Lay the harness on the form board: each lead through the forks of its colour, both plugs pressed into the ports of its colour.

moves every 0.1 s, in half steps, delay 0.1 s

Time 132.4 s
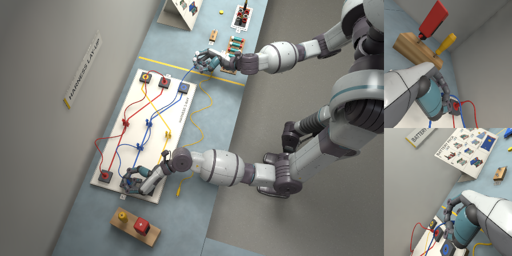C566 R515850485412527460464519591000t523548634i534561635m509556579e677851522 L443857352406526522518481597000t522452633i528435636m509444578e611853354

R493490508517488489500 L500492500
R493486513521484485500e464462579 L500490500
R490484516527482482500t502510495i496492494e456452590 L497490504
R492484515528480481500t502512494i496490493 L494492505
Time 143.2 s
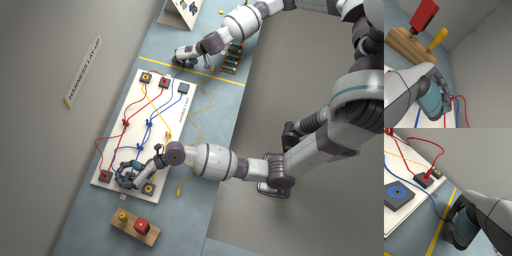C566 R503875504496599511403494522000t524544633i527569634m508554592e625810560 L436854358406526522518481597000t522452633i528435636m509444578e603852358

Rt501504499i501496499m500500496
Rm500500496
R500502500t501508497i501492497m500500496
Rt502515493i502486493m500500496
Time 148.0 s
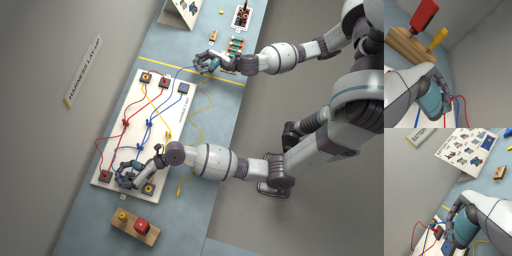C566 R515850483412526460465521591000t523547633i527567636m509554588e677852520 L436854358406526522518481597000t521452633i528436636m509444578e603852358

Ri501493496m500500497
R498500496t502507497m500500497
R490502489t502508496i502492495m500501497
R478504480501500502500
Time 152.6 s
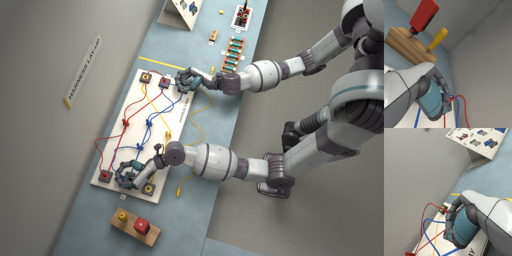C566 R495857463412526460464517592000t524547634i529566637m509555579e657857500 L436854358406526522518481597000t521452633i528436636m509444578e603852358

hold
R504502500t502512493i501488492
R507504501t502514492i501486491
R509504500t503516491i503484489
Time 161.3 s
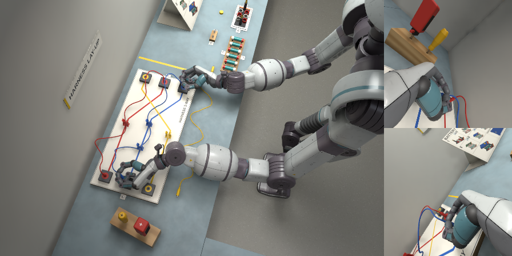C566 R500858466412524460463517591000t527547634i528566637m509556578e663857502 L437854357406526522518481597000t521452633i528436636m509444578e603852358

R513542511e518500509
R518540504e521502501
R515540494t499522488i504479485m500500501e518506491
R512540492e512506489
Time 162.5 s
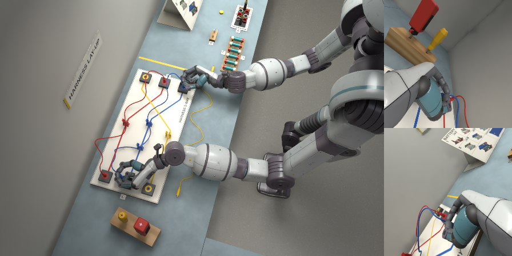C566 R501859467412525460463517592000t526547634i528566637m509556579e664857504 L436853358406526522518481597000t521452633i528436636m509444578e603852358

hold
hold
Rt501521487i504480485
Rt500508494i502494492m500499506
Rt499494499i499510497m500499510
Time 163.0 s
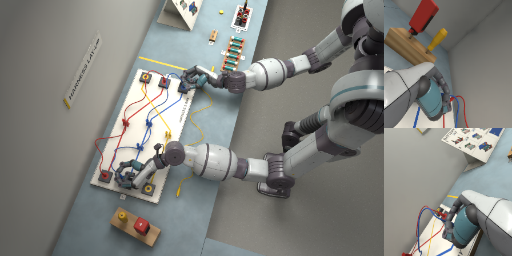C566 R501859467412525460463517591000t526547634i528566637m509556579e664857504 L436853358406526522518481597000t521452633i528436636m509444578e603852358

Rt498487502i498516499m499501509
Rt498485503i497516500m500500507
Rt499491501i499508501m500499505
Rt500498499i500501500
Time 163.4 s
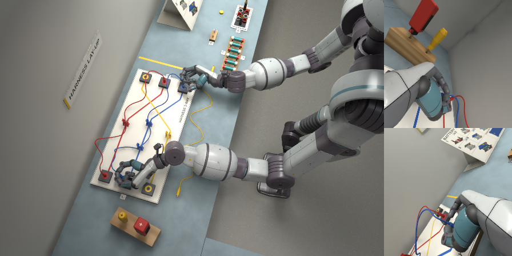C566 R501859467412526460464517592014t524534635i526582635m509555591e664856504 L436853358406526522518481597000t521452633i528436636m509444578e603852358

Ri500499500
Rt500501499
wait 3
R504502500
R508498503
R515492508
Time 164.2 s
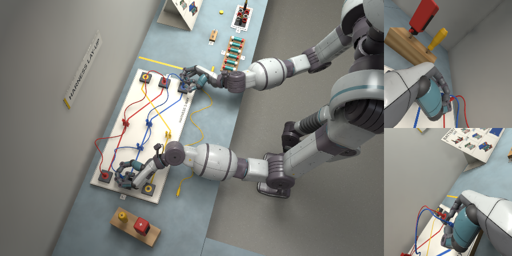C566 R501859467412526460464517592014t524534633i526582635m509554593e664856504 L436854358406526522518481597000t521452633i528436636m509444578e603852358

R525486514
R528484524499494498500
R525484535499484498500e518476583
R514484549501476497500e507458622
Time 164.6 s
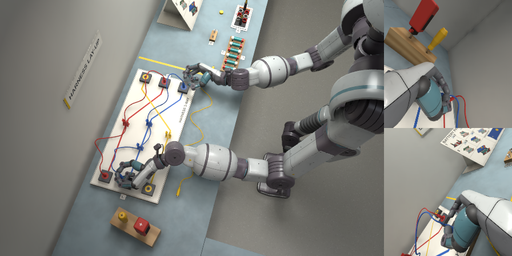C566 R506857469413526459463517591014t524534633i526582635m509554593e668856508 L436854358406526522518481597000t521452633i528436636m509444578e603852358

R508488559500468496500e499436651
R504490563500462496500e493418661
R504488563500462496500e488404659
R503492555500468496500e486410633
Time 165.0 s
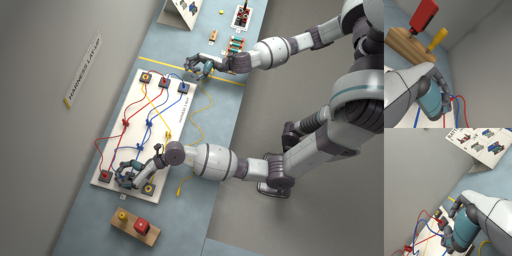C566 R508854479423528443446518582014t524534633i526582635m509554593e668845534 L436854358406526522518481597000t521452633i528436636m509444578e603852358

R503494541498476496500
R503498523499484498500
R501498511
hold
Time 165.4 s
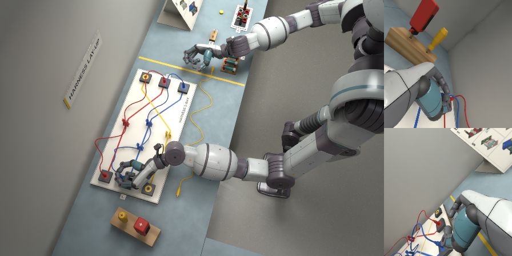C566 R509852487434529430433520571014t524534633i526582635m509554593e666831554 L436854358406526522518481597000t521452633i528436636m509444578e603852358

hold
hold
L503508496
L504516491
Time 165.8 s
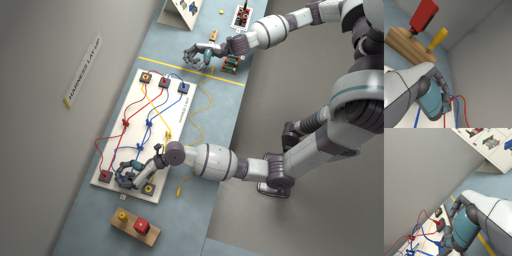C566 R509852488435529430432520571014t524534633i526582635m509554593e666830555 L436854358406526522518481597000t521452633i528436636m509444578e603852358

L506520490
L503516494
hold
L500504500
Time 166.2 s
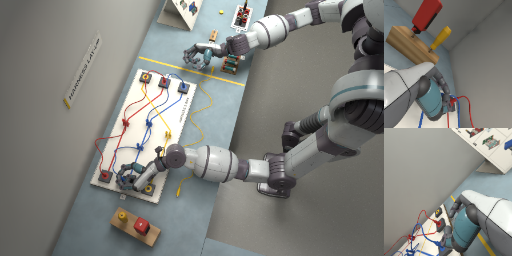C566 R509852488435529430432520571014t524534633i526582635m509554593e666830555 L437857356406526522518481597000t521452633i528436636m509444578e605852358

hold
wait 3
L502500499
hold
hold
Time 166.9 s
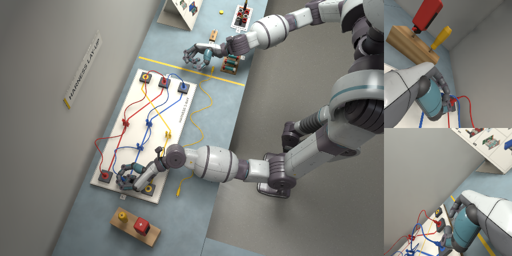C566 R509852488435529430432520571014t524534633i526582635m509554593e666830555 L437857356406526522518481597000t522452633i528436636m509444578e605852358

hold
L502504499
L504506498
L506508499
L509506500
L508506498
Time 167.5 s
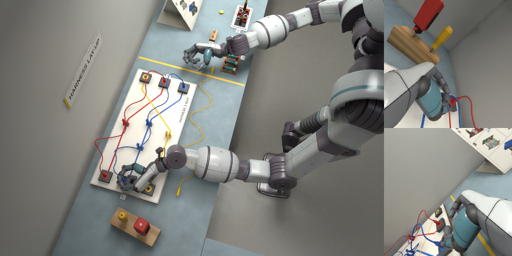C566 R509852488435529430432520571014t524534633i526582635m509554593e666830555 L438858356406526522518481597000t522452634i528436636m509444578e606852358

L511506494t504488494i502511492e509502491
L515504490t505486493i503513491e515504485
L522500486t504484492i502515490e519504485
L523500484t504482490i502516488e522506486
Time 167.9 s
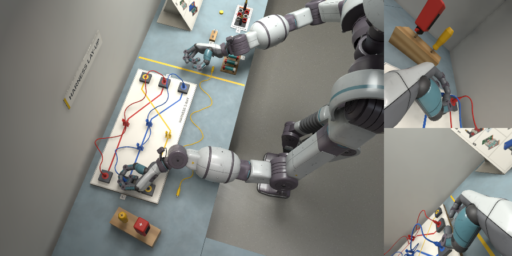C566 R509852488435529430432520571014t524534633i526582635m509554593e666830555 L439858356406526522518481597000t523452634i530436636m509444578e607853357

L523504484t505480489i504518487e522506486
L519508485t505479488i504519486e519506488
L513510486e515504490
L508512489e510502493
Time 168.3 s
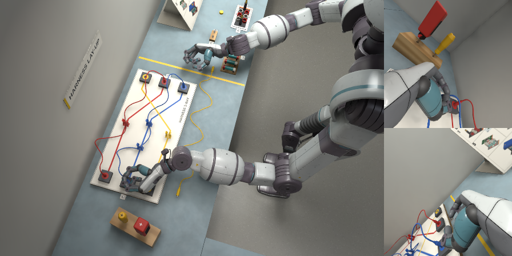C566 R509852488435529430432520571014t524534633i526582635m509554593e666830555 L443856353406526522518481597000t522452634i528437636m509444578e610854354

Le505500497
hold
hold
hold
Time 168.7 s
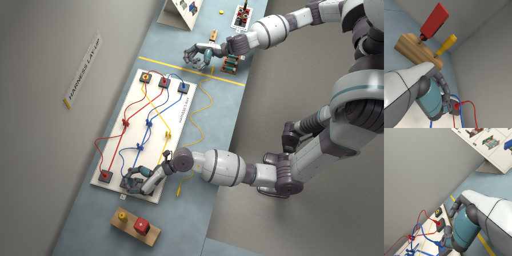C566 R509852488435529430432520571014t524534633i526582635m509554593e666830555 L444856352406526522518481597000t522452634i528437636m509444578e612854354

Lt504482490i503515488
Lt504486493i503513491
L501510497t504488494i502511492
L501514497t504489495i502510493
L501516497t504490496i502509494
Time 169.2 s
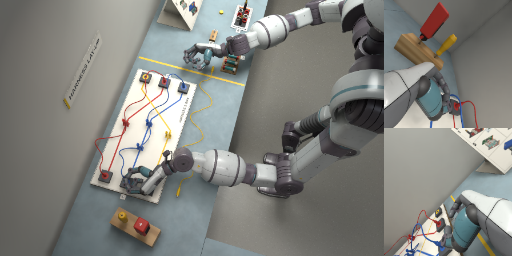C566 R509852488435529430432520571014t524534633i526582635m509554593e666830555 L444857352406526522518481597000t522452634i528437636m509444578e612854354

R498500501 L499514498t503491496i501508494
L499512498
L499514498t502492496i500507495
hold
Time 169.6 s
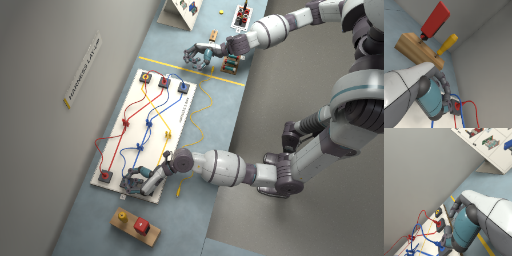C566 R509852488435529430432520571014t524534633i526582635m509554593e666830555 L444857352406526522518481597000t523452634i530437636m509444578e612854354

hold
Lt503492497
Lt503492497
Li501506496
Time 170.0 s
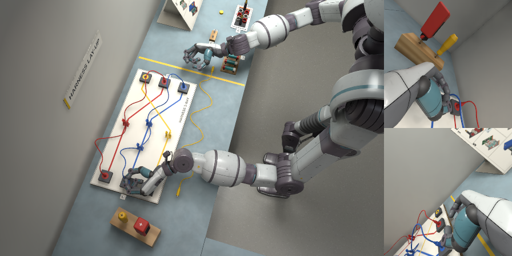C566 R509852488435529430432520571014t524534633i526582635m509554593e666830555 L445857352406526522518481597000t522453634i528436636m509444578e612854354

L500516500t504488495i502510493m500500502
L500520500t505483491i503515489
L500524500t505480490i504517488m500500501
L500530500
L498532501m500500499
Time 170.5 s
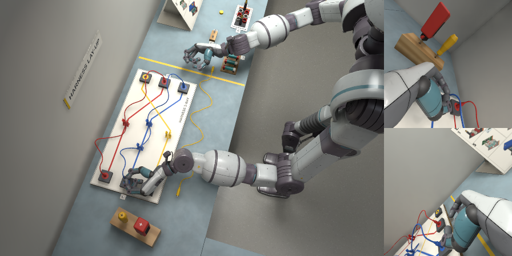C566 R510852488435529430432520571014t524534633i526582635m509554593e666830555 L445857352406525522518482597000t522453634i528437636m509444580e612854354

hold
L498526501
L498516501
L498510501e501502497
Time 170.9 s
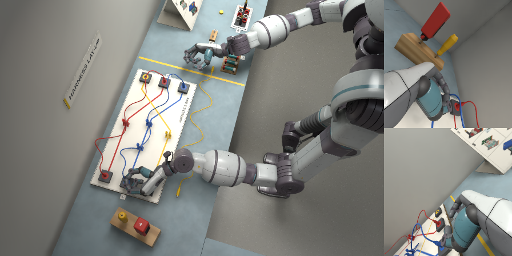C566 R510852488435529430432520571014t524534633i526582635m509554593e666830555 L445857352406525522518482597000t522453634i528437636m509444579e612854354

Le501500497
hold
hold
hold
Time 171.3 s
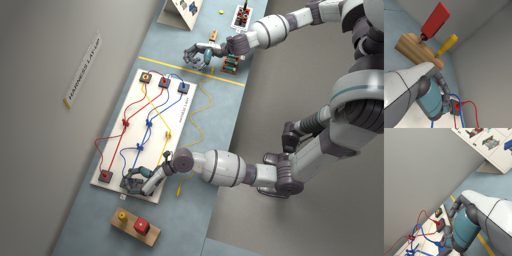C566 R509852488435529430432520571014t524534633i526582635m509554593e666830555 L445857352406526522518481597000t522452634i528436636m509444579e612854353

Lt505481489
Lt504488493i502509492m500501503
L500510500t503502498i500494497m500502508
Lt503512499i498483499m499500510
Lt503514500i498482500m499498507
Lt500511501i497483502m500500506
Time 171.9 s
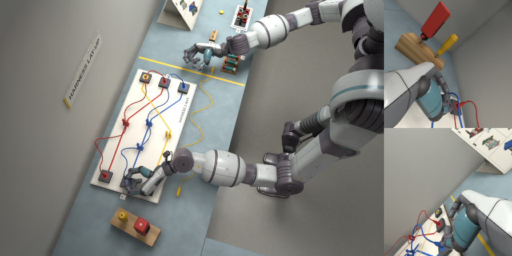C566 R509852488435529430432520571014t524534633i526582635m509554593e666830555 L445858352406526522518481597003t524459633i527426634m508446588e612854354

Lt500504501i499495501
hold
Li500502500m500500501
hold
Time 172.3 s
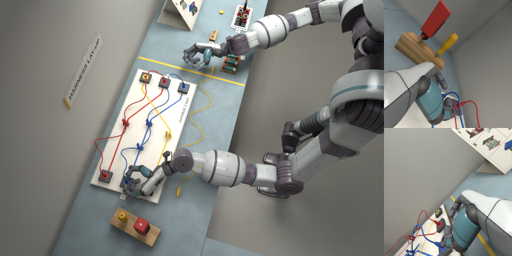C566 R509852488435529430432520571014t524534633i526582635m509554593e666830555 L445858352406526522518481597014t524465634i526417635m509446592e612854354

Li500501500
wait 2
R505498504 L505498497
R509492509 L512492496
R516484514502500499500 L522482495498500501500
R524480517504500498500 L530476493495502498500
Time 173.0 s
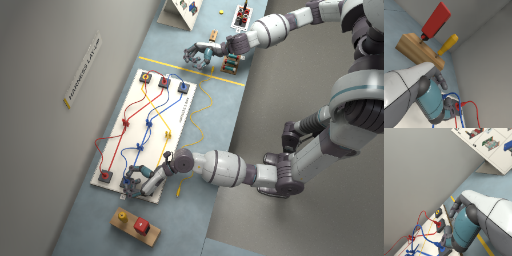C566 R510851489435529430432520571014t524534633i526582635m509554593e667829556 L445857351406526522518481597013t524466634i526418635m509446593e613854353

R530480514507500496500 L534472491491508496500e527496448
R531486504512500496500 L531470491485516492500
R533492494515500494500 L529474492479522490500
R534496487517500494500e507482519 L526476493476526488500
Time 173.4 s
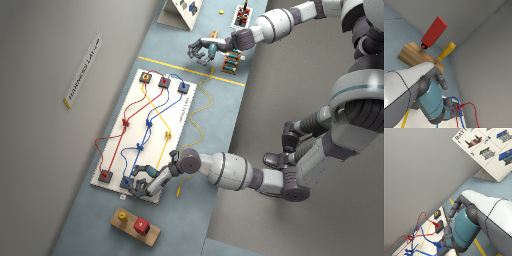C566 R515847492435534432433517572014t524534633i526582635m509554593e670825561 L452852350408530525522487597013t524466634i526418635m509446593e618853344

R532496488520500494500 L524474494473526487500
R532496488521500493500 L525474496473528487500
R533498485520500492500 L525474496473528487500
R533496485520500492500 L526474493473528487500e500434383
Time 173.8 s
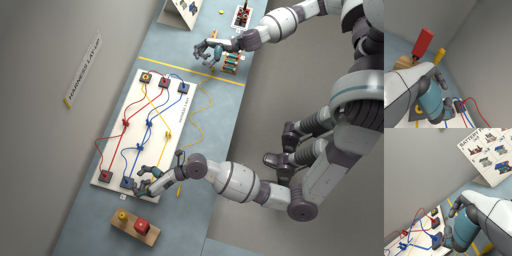C566 R522847489437545437434511574014t524534633i526582635m509554593e671822564 L457847349416543534538501592013t524466634i526418635m509446593e621847324

R531496486521500493500 L526474493473528487500e495426386
R529496487521498493500 L526476493473528487500e493420391
R524498490520496492500 L527482495473528487500e492418398
R519500493522494491500 L528488497473528487500
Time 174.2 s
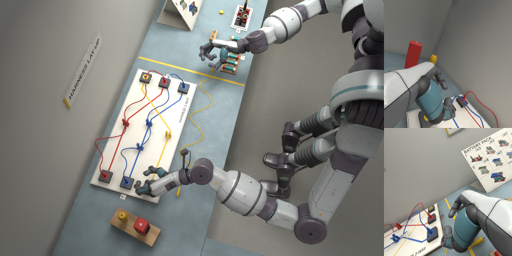C566 R529846487439557445434503575014t524534633i526582635m509554593e672820565 L463842348427557539555514582013t524466634i526418635m509446593e621833302

R510502497525490487500 L528500497472526485500
R504500498527488486500 L529504494472526485500
R498498501527486486500e458470519 L529510496475528486500
R500502500526486484500 L529510496475528486500
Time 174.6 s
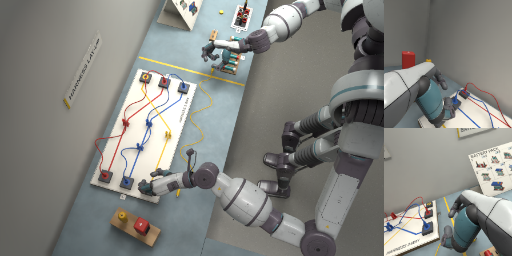C566 R531847487447570452430495571014t524534633i526582635m509554593e667817568 L470842348441571538571523567013t525466634i526418635m509446593e619817285

R498500501527486486500 L529510496473526487500
R500502500527486486500 L531512495473526487500
R500502500527486486500 L532512497473528487500e476398449
R500500500526488484500 L530510498474528484500
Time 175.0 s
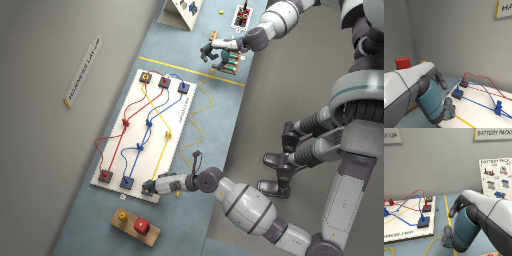C566 R532848487458583462423490562014t524534633i526582635m509554593e659812571 L476845347454582534584527548013t524466634i526418635m509446593e617800274

R499502498528488484500 L530510498474526484500
R499504498528486484500e454484502 L530512498473526487500
R500504500527486486500 L530510498473526487500
R501502502527486486500 L530508498473526487500
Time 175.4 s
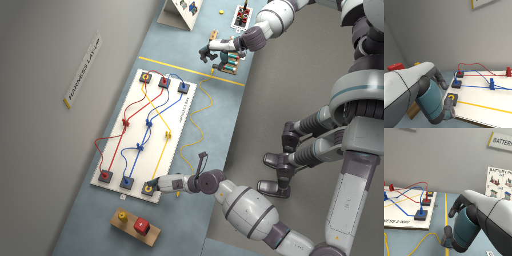C566 R532849487470592476416487553014t524534633i526582635m509554593e651810571 L483847346468591525593526526013t524466634i526418635m509446593e612781266

R504506503526484484500 L533510499475526486500
R505506506526482484500 L533514499475528486500
R510510515526480484500 L533514499472526485500
R515514519525480483500 L533514499472526485500
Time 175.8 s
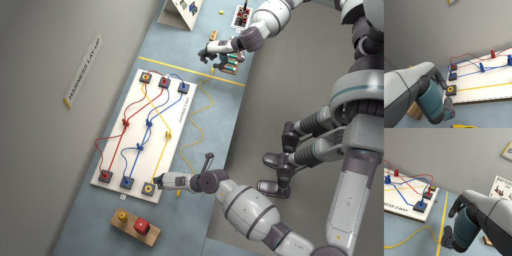C566 R533850489482598491410487541014t524534633i526582635m509554593e644807571 L490850345480597512598520504013t525466634i526418635m509446593e608768263

R515516521525480483500e481472512 L533512499475526486500
R515514519523480484500 L530512500478524489500
R512510514519484488500 L522510500482518491500
R509508509512490492500 L515508499487512493500
